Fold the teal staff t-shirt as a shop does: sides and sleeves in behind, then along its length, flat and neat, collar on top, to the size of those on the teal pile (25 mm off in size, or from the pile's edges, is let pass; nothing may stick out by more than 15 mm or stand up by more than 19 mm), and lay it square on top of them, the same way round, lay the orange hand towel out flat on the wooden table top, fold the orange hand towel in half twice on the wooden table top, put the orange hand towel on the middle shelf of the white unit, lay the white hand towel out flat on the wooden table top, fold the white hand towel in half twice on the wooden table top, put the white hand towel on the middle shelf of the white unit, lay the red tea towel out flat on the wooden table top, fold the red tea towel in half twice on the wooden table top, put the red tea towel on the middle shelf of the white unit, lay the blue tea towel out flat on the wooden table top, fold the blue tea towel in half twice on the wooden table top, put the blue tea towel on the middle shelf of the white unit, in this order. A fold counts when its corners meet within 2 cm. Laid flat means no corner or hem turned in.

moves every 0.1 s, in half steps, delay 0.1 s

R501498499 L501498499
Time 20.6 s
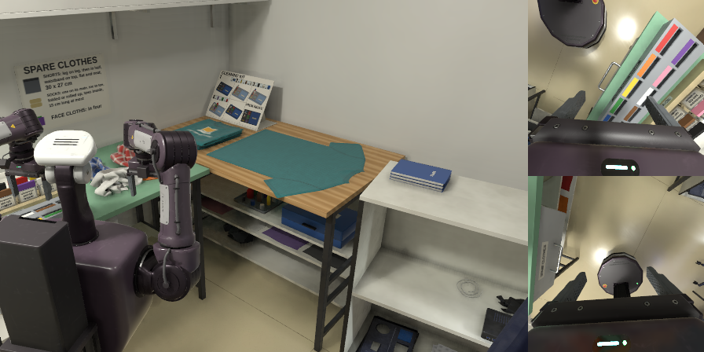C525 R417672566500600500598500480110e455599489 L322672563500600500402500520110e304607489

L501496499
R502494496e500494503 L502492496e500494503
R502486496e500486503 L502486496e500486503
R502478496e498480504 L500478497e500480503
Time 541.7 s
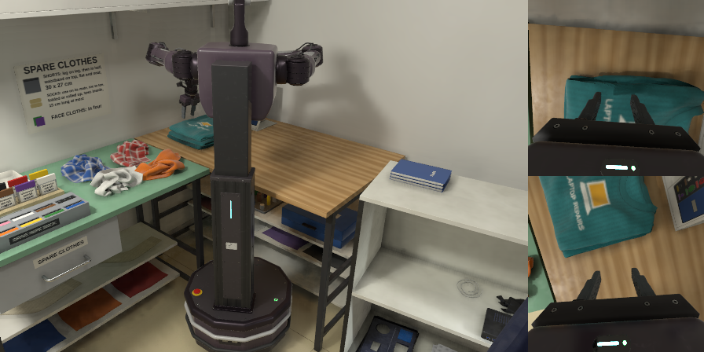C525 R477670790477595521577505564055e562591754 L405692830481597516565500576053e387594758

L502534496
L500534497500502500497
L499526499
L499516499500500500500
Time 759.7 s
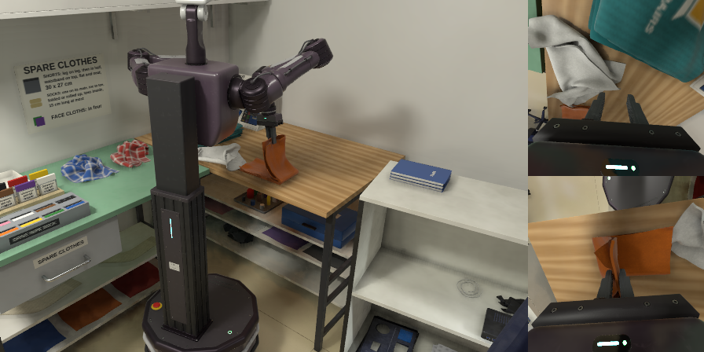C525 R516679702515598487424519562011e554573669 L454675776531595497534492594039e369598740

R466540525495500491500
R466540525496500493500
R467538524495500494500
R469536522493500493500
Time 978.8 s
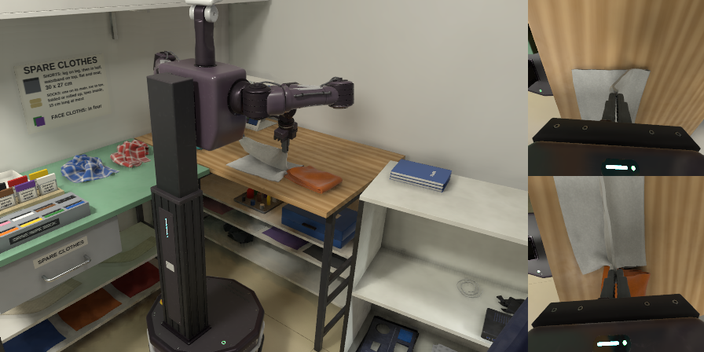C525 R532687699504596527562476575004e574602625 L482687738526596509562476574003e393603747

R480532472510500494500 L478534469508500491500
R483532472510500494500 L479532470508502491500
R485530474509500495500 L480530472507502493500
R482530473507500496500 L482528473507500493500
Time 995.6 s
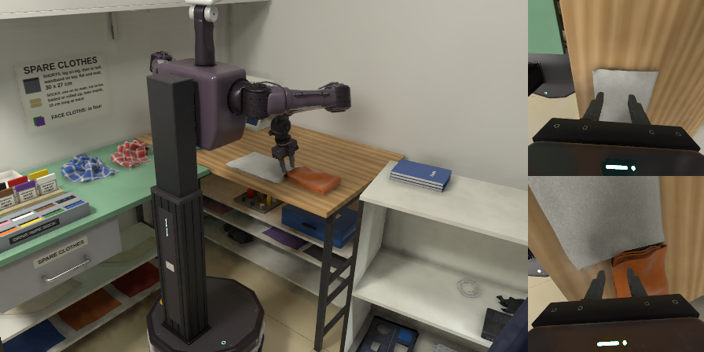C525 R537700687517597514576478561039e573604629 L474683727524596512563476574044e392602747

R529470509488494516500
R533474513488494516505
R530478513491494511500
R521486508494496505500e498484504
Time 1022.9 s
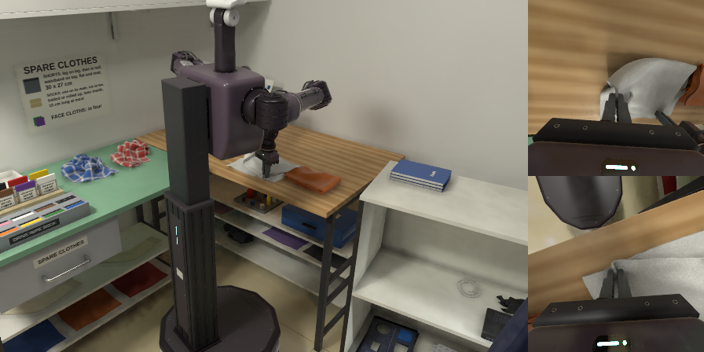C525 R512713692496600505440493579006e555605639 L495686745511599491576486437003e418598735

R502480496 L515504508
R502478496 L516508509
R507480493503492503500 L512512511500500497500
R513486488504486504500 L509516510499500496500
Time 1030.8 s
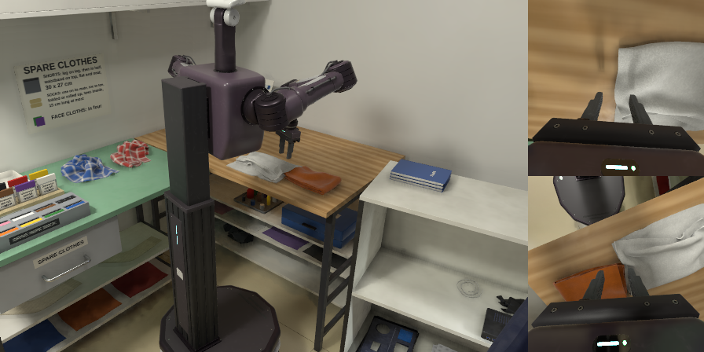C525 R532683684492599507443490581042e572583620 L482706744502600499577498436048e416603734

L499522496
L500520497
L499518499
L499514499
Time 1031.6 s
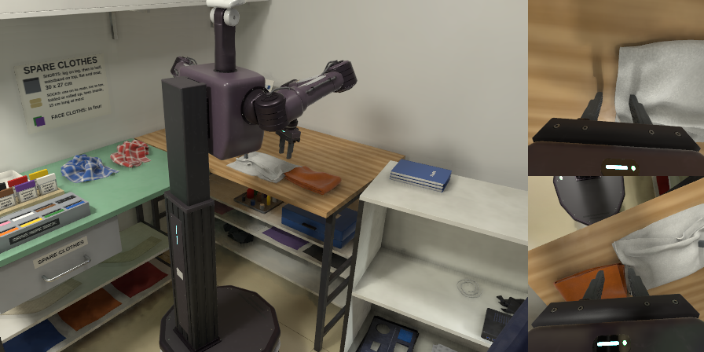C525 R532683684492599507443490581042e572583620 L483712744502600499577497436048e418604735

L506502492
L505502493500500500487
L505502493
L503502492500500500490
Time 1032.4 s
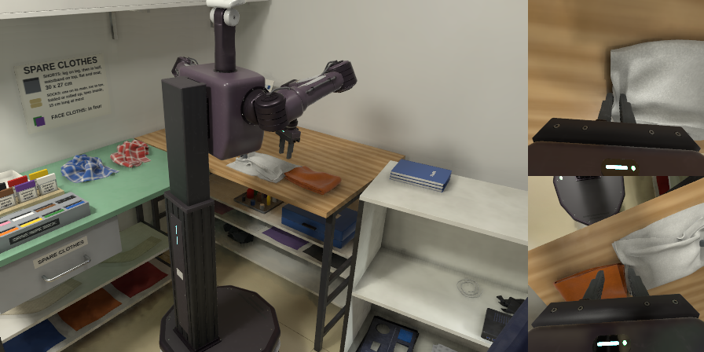C525 R532683684492599507443490581042e572583620 L485713742504600497577495436012e419605735

L505500490499500499494
L503502492499500499500
hold
L502502496499500499500
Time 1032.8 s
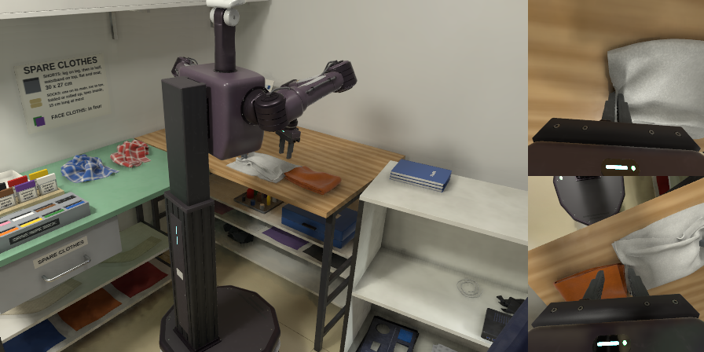C525 R531683684492599507443490581042e572583620 L486713741505600496577493436004e419605735

hold
hold
L500494497
L500488497497500500500
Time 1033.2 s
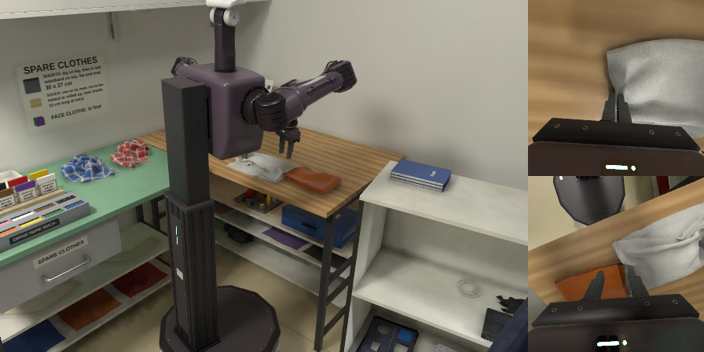C525 R532683684492599507443490581042e572583620 L486712741506600496577493436003e419605735

L501480499497500497500
L504474502496500496500
L505472503496500496500
L507476505496500496500
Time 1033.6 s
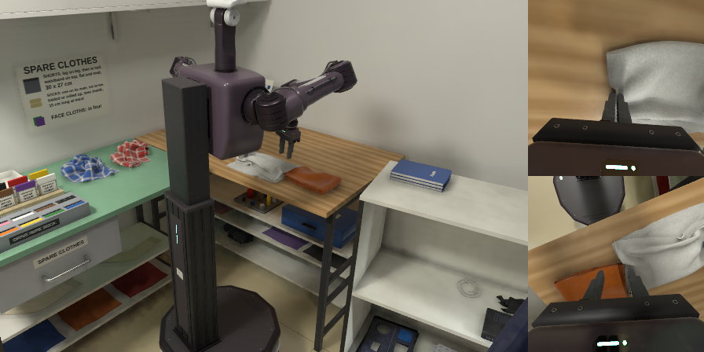C525 R532683684492599507443490581042e572583620 L487708742508599493576489436003e417604734

L511480506496500496500
L512484508497500497500
L518488508497500497500
L523490511
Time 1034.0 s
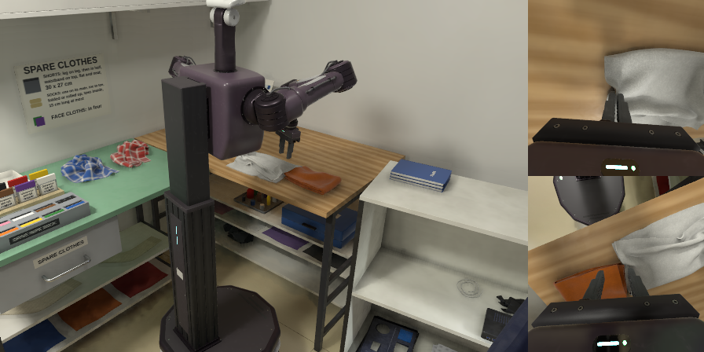C525 R532683684492599507443490581042e572583620 L490704744511599490576485437003e417603735

L529490514499500499500
L533490516
L530492516500500497500e532492512
L528496513499500496500
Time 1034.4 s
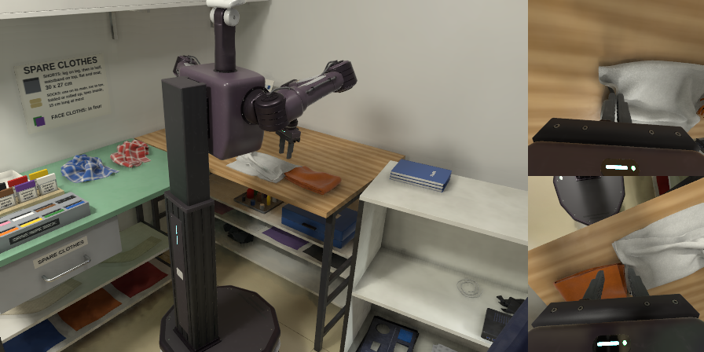C525 R532683684492599507443490581042e572583620 L497703748513599489576484437003e423602736

L525498513
L521502511497500497500
L519506510
L518510508497500497500
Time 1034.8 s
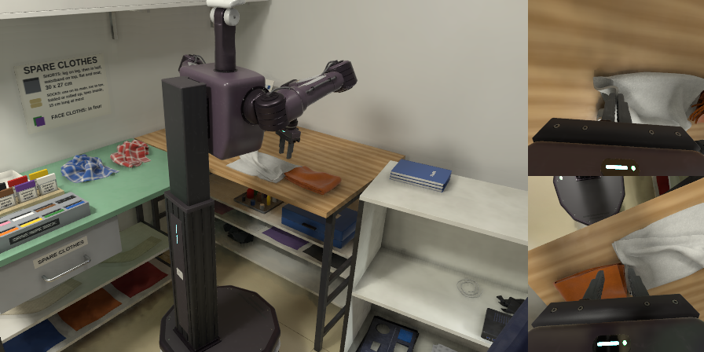C525 R532683684492599507443490581042e572583620 L501703751515598488575481437003e428602738

L514510504
L507508502
L503502500501500499500
hold
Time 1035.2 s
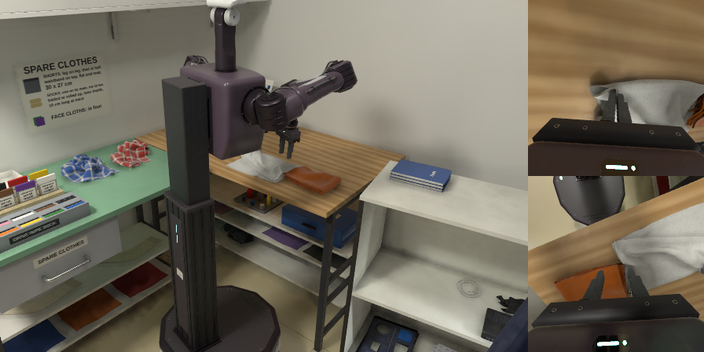C525 R532683684492599507443490581042e572583620 L504706752516598487575479437003e430603738

hold
L500498497
L500498497500500500517
hold
hold
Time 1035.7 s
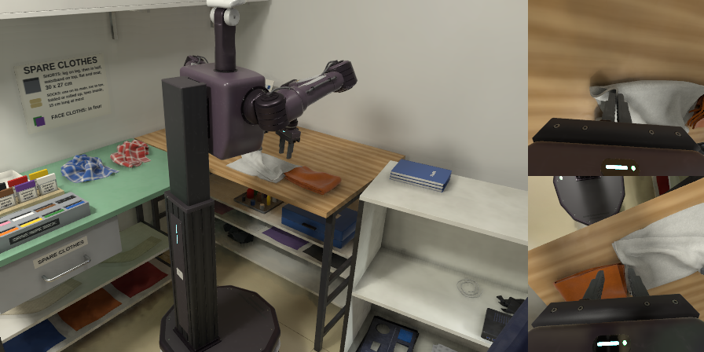C525 R532683684492599507443490581042e572583620 L504706752516598487575479437007e430603738

hold
hold
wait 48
L497496500
L496492501500500500505
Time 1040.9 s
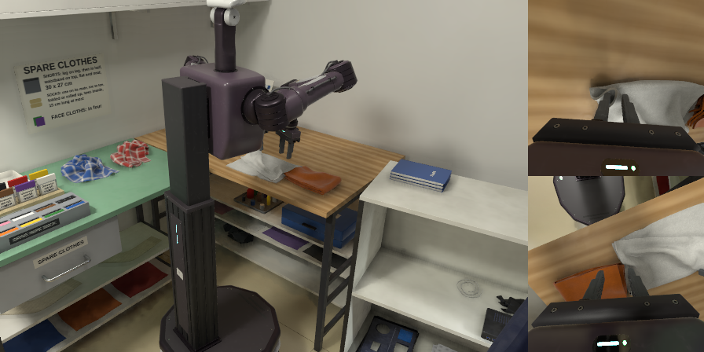C525 R532683684492599507443490581042e572583620 L504705752516598487575479437020e430603738

L493486504
L490480504500498500508
L489470502500492500500
L486464499500486500512
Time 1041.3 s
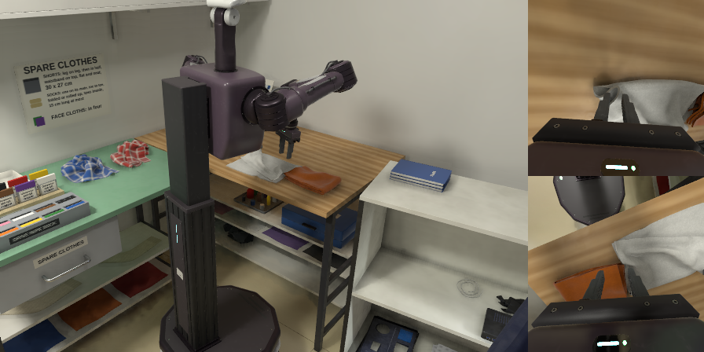C525 R532683684492599507443490581042e572583620 L502701753516598487577479439028e427602737

L483460493500482500500
L479458489500478500500
L482470486501474501500
L487486485500472503504
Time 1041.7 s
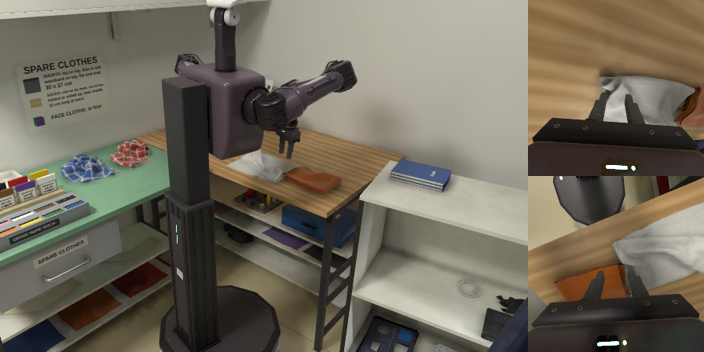C525 R531683684492599507443490581042e572583620 L498694752518598490586480453032e419601735

L488494484498472504500
L488496484500472506500
L488496484500470506500
L488496484501470504500
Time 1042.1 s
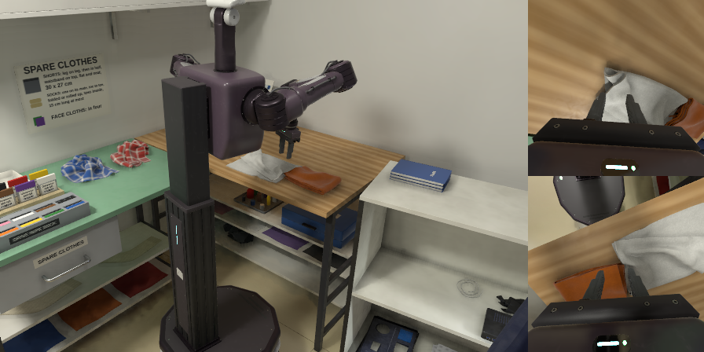C525 R532683684492599507443490581042e572583620 L496693749516598493595483473036e416601734

L490496482501470504500
L490496482500470506504
L488496484500470506500
L488496484501470504505
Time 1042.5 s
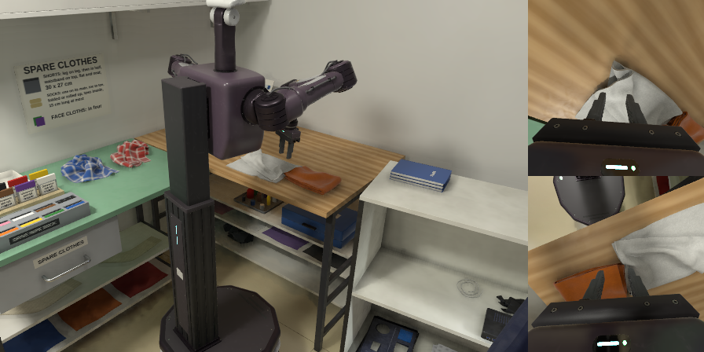C525 R532683684492599507443490581042e572583620 L493692746514599497599486493036e414602734

L490498482501470504500
L488498481498470504500
L488498481498470504500
L490496482500470506500
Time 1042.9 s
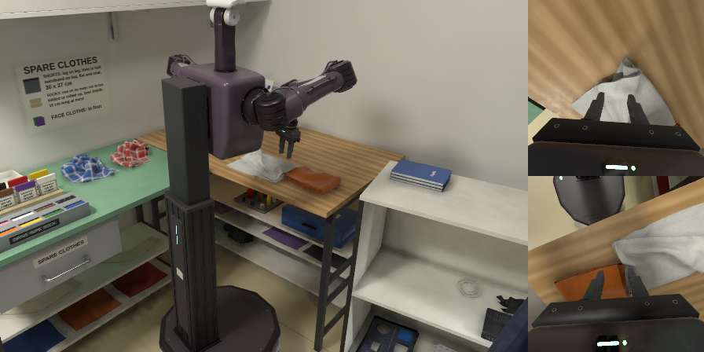C525 R532683684492599507443490581042e572583620 L491692742511599500598489519041e413602733

L490496482501470504500
L490498482501470504504e505494503
L490498480500470506500
L491498481500472506500
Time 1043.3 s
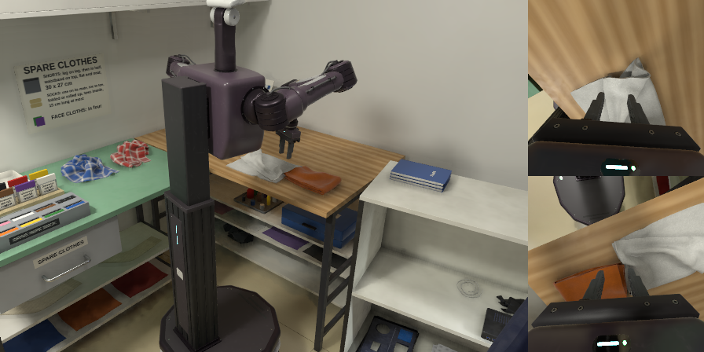C525 R532683684492599507443490581042e572583621 L489692739507600502591493542041e414601733

L493498483500476503500
L494498487500482503500
hold
hold
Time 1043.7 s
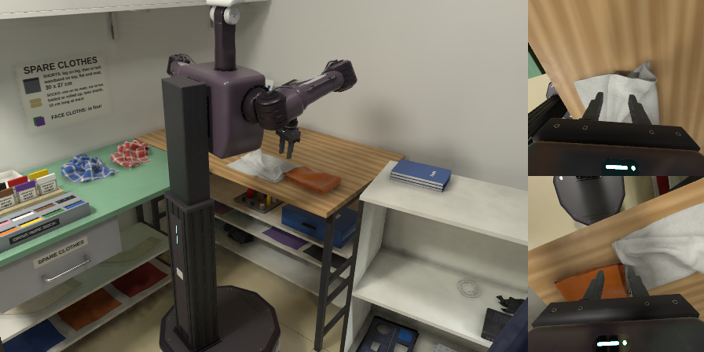C525 R532683684492599507443490581042e572583621 L487692737504600503585495553045e414601733

hold
hold
hold
L495514497
L490530495500502500497
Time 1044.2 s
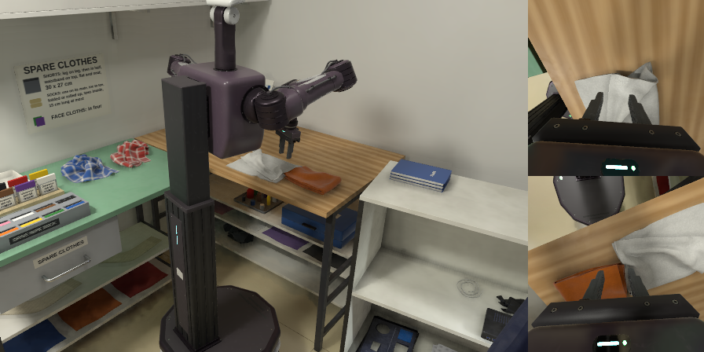C525 R532683684492599507443490581042e572583621 L487695737504600502585495553045e414602733

L486544496
L485552498499504501500
L486550496
L492542497501502501500
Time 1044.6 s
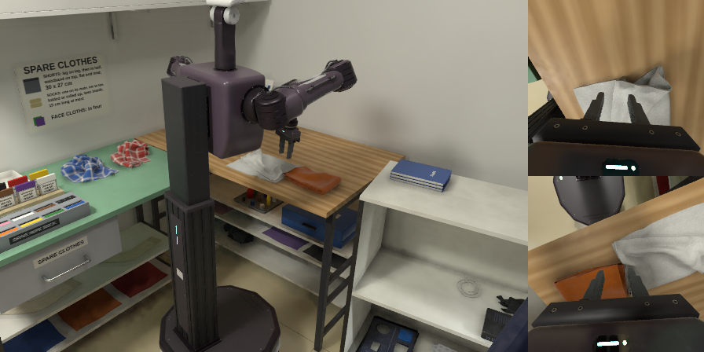C525 R532683684492599507443490581042e572583621 L484706736503600501586497551042e415604734

L497532497501502501500
L497526497
L500522497
L500518497e511500506
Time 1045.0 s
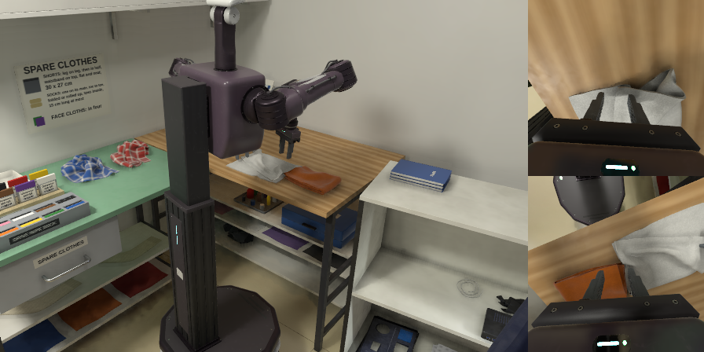C525 R532683684492599507443490581042e572583621 L484711736502600502586497550042e417606734

L499510499e510496505
L499504499500500500494
L501502499500500500500
L503502500500500500490
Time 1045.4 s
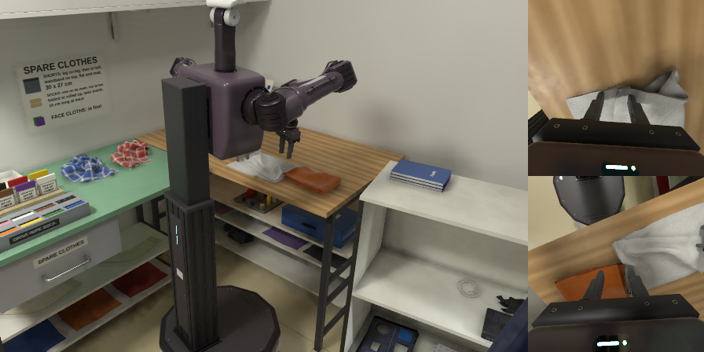C525 R532683683492599507443490581042e572583620 L484712737503600502586496550042e418605735

L504502502500500500490
L504502502501500499490
L503502500500500500490
L503500500500500500490
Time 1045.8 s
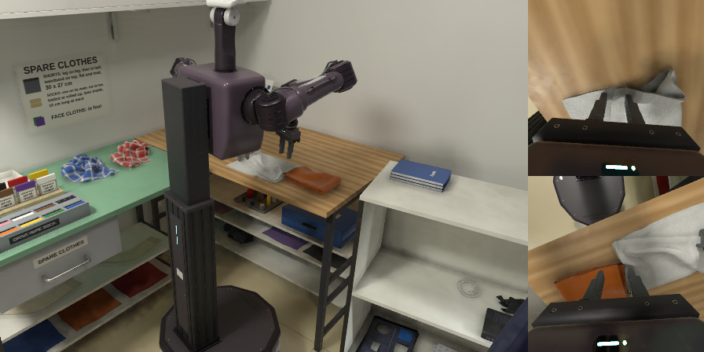C525 R532683684492599507443490581042e572583620 L485712738504600502586495550022e418605735

L503502500501500499495
L504502499501500499490
L504502499501500499500
L503502500500500497494
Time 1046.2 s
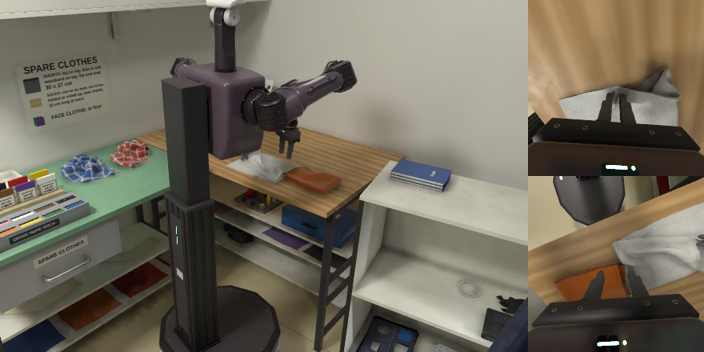C525 R532683684492599507443490581042e572583620 L486713738506600504586493550012e418605735

L506500500502500496494
L503500500503500497500
L501502499503500497500
hold
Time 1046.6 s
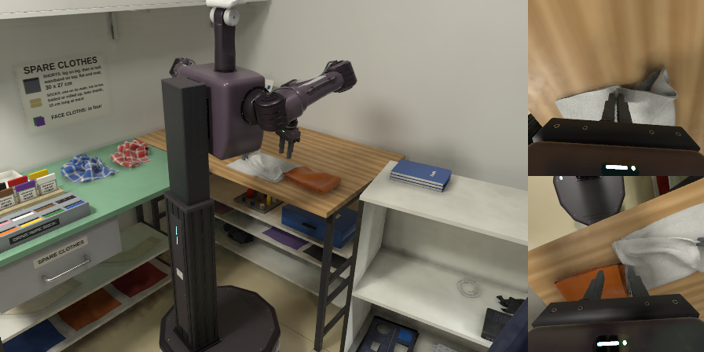C525 R531683684492599507443490581042e572583620 L487713739508600505586490550004e417605734

hold
L500492497
L499484499500498500500
L497478497500496497500
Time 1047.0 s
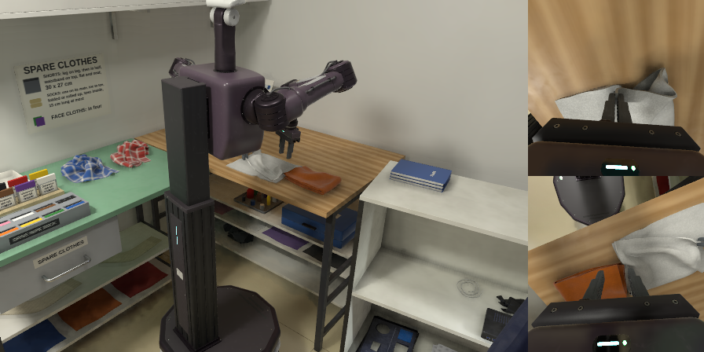C525 R532683684492599507443490581042e572583620 L487711739509599505586490551004e416605734

L498472494502496496500
L493472493
L492476491503498497500
L492484491503494495500
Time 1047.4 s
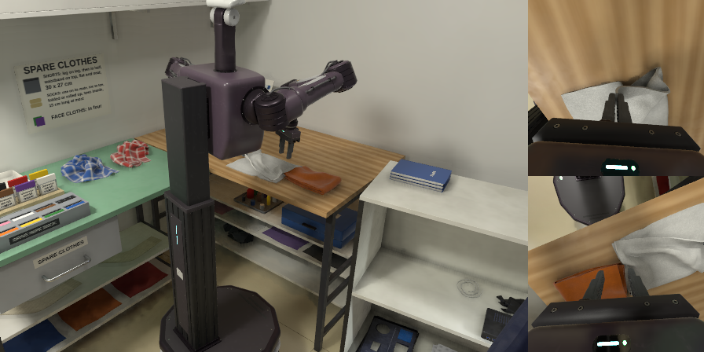C525 R532683684492599507443490581042e572583620 L486706738511599507584487552004e411604732

L489490488502492493500
L483492481502490490500
L475494474502488487500
L471496470502486487500
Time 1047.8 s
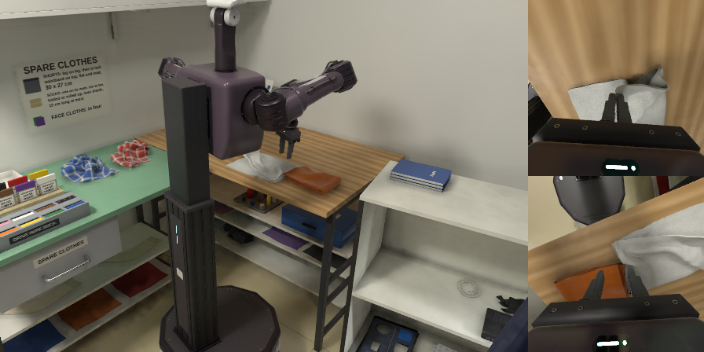C525 R532683684492599507443490581042e572583620 L482704734518598510579480558003e402604727

L472496469502486487500
L475498472502488487500
L477500475503488489500
L482502476503490492500
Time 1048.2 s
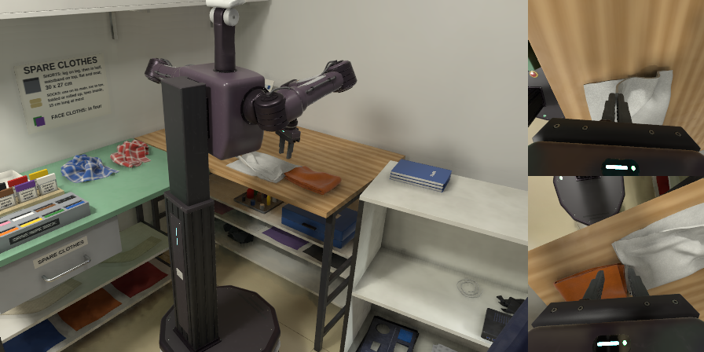C525 R532683684492599507443490581042e572583620 L476704728526596514570471566003e392603719

L483506478503492492500
L484510479505492493500
L484512482505492493500
L487514482503492495500
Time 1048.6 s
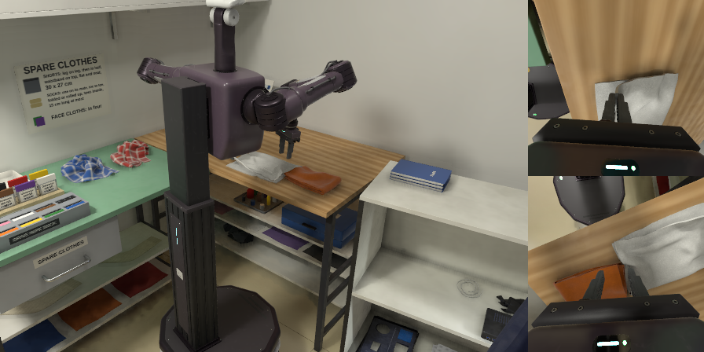C525 R532683684492599507443490581042e572583620 L473706724529594518565467569003e387602714

L488514484503492495500
L489514488503492495500
L492510491
L498504494501498499500
